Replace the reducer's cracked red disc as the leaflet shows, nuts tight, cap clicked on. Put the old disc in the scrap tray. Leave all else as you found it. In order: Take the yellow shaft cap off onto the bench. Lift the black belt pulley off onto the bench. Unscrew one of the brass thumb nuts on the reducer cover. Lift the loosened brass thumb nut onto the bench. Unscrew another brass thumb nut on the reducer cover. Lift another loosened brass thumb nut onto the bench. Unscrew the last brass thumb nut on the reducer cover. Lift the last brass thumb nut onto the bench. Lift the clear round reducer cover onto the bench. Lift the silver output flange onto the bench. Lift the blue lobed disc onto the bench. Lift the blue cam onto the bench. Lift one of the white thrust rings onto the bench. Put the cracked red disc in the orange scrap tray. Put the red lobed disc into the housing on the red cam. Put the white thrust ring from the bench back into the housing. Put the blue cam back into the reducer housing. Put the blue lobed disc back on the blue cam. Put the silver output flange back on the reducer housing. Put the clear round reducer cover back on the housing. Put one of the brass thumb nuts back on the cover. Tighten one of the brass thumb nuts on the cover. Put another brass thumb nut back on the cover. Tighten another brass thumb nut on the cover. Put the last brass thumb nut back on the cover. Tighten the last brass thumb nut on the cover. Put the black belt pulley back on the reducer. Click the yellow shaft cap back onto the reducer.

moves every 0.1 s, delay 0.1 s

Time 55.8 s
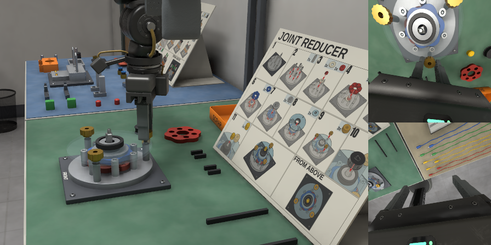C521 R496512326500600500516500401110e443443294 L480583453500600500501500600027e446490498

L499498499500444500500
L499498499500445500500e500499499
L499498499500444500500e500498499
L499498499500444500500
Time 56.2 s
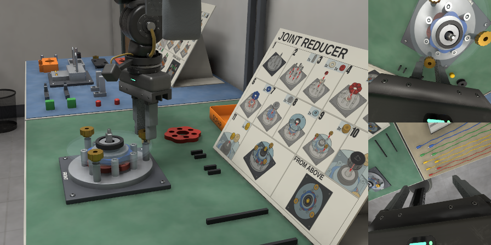C521 R497512326500600500516500401110e443443293 L480583453500600500428500570027e446490498

L499498499500445500500e500498499
L499498499500445500500e500496498
L500498499500445500500
L500498499500444500500e500499500
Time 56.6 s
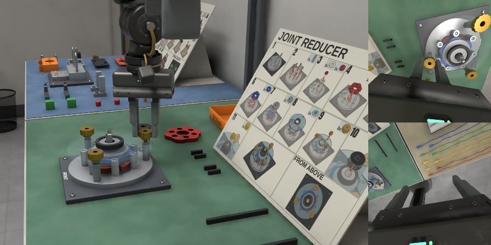C521 R496512326500600500516500401110e443443294 L480583453500600500400500498027e446490498

L500498499500445500500e500497499
L500498499500444500500
L500498500500444500500e499497501
L500499500500444500500
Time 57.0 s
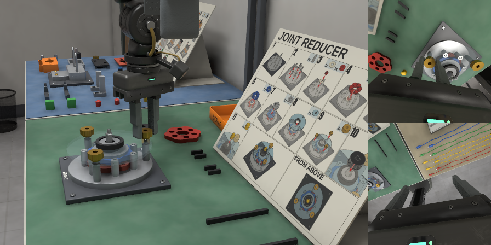C521 R496512326500600500516500401110e443443294 L480583453500600500432500427027e446491498

L500499500500456500500
L499500500500477500500
hold
hold
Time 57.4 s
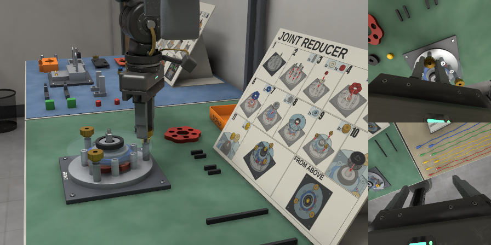C521 R496512326500600500516500401110e443443293 L480582453500600500476500403027e446491498

hold
hold
L500492500500501500500
L501484502500504500500e497487501
L502483505500513500500e496483501
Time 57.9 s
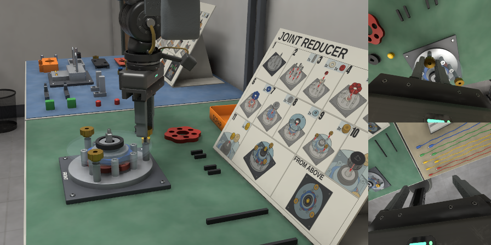C521 R496512326500600500516500401110e443443293 L480581453500600500474500403027e446491498

L504487508500523500500e496486502
L507493513500535500500e496489503
L510498517500544500500e496491503
L511500519500549500500e496491503
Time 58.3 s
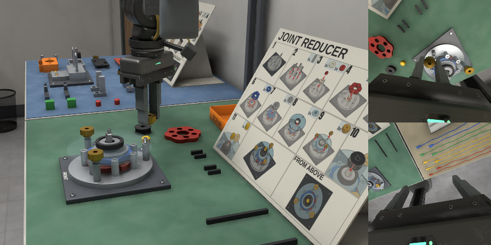C521 R496512326500600500516500401110e443443293 L482576457500600500439500420027e444485499

L511500520500551500500e496491502
L510499519500552500500e497491501
L510499519500552499500e497491500
L511501519500552499500e498494500
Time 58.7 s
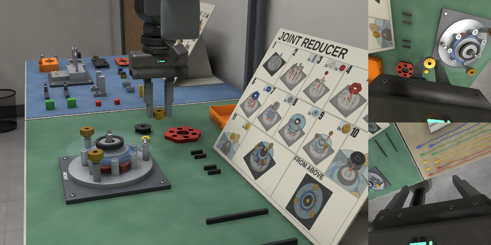C521 R496512326500600500516500401110e443443294 L487576465500600500402499482027e442481500

L510506519500550500500e500504503
L509516516501542500500e503514503
L506528512501532499500e505524504
L504536507500519499500
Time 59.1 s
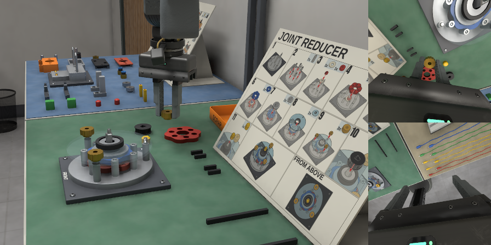C521 R496512326500600500516500401110e443443293 L490581472500600500410500544027e442482501

L502539503500509500500
L500535500
L499529500
L500519500
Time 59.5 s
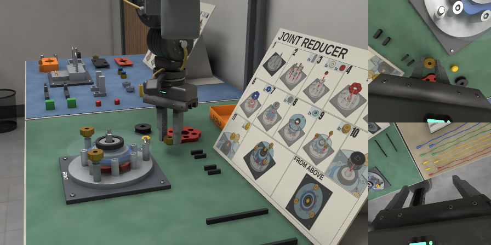C521 R496512326500600500516500401110e443443293 L491596474500600500417499556027e445494500

L500512500
hold
hold
hold
hold
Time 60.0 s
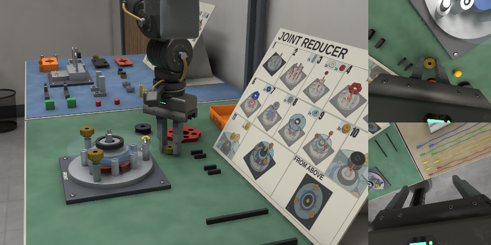C521 R496512326500600500516500401110e443443293 L491600474500600500417500555027e446498500

L500501500500501500514
hold
hold
hold
L500498500
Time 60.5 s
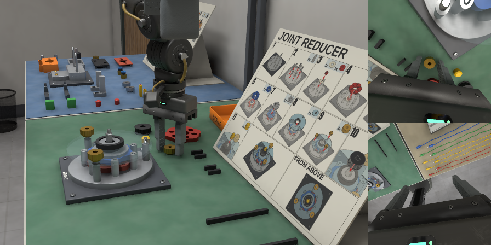C521 R496512326500600500516500401110e443443293 L491601474500600500417500556041e446498500

L499491500
L499482500
L500470500
L499461499500502500500
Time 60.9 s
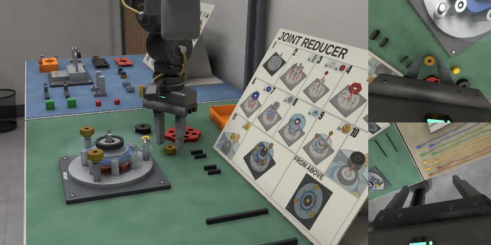C521 R496512326500600500516500401110e443443293 L491596474500600500417500556041e445496500

L495457498500510500500
L489461496500520500500
L482473494500533501500
L476486492500544501500
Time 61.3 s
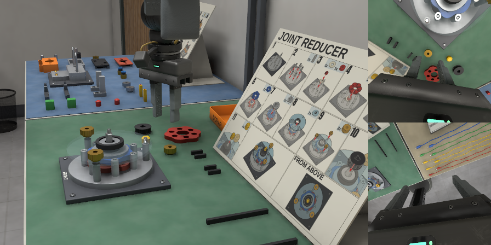C521 R496512326500600500516500401110e443443293 L488579472501600500430500572041e442484503

L474495492500550501500
L473498491500553500500e492495510
L472500491499554500500
L471500491499554500500
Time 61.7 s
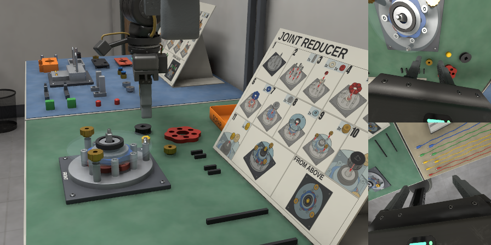C521 R496512326500600500516500401110e443443293 L477577469501600500495500600041e438478505

L472500491500554500500
L472500490500553501500
L472500490500554501500
L472500490500553500500e497498503
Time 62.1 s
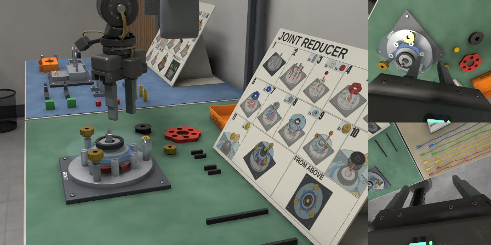C521 R496512326500600500516500401110e443443294 L466577465500600500567500575041e436475508

L472500491500553500500e498501504
L473500491500552500500e499499501
L476500492500546501500
L481502493500537501500
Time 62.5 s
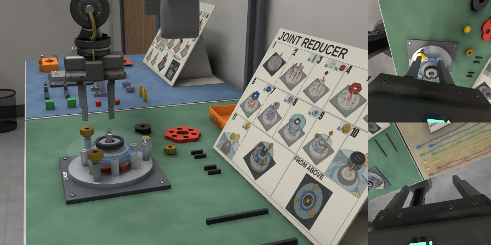C521 R496512326500600500516500401110e443443293 L454577461501600500600499508041e435474509

L487509495500524500500
L493517498500513500500
L497518500
L500514500500501500460
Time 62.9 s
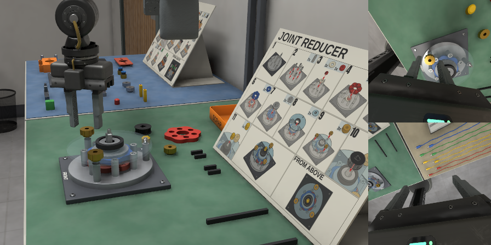C521 R496512326500600500516500401110e443443293 L450582459500600500597500477041e436477508

L500508500
L500502500500500500500
hold
hold
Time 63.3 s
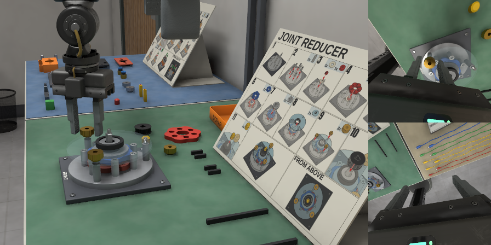C521 R496512326500600500516500401110e443443293 L450584459500600500597500477041e437480508

L500500500
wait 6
L500501500
hold
hold
L500501500500477500500
